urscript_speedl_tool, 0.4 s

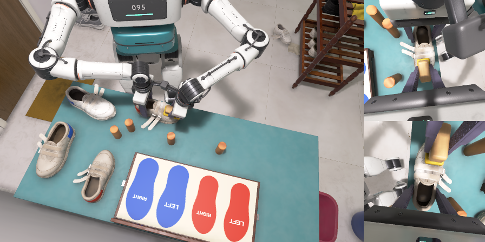R -124 927 483, -1 100 0, -24 0 -97, 68. L -10 886 443, -25 95 18, 23 -12 97, 33. Base. Camera 961, 3 91 41, 100 -3 0

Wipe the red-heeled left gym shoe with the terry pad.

speedl(in_tool([0.000, 0.000, 0.000, 0.00, 0.00, 0.00]), a=5) # right
rq_move(139) # right
speedl(in_tool([-0.070, -0.034, 0.000, -0.39, 0.01, -0.11]), a=5) # left
rq_move(255) # left
set_base([0.000, 0.000, 0.000])
